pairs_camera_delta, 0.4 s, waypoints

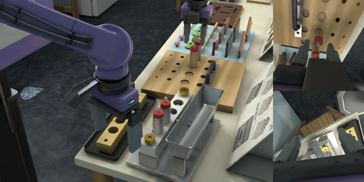R -41 91 801, 3 82 57, -73 -37 57, 94. L 199 -174 1285, 3 82 57, -93 -19 32, 44. Base. Camera 724, -3 -82 -57

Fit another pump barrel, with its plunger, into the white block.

R: position x=+0 y=+0 z=+0 rotation rx=+0.0 ry=+0.0 rz=+0.1 | L: position x=+2 y=+49 z=+33 | base forward=+0 left=+0 turn_left=+0.0
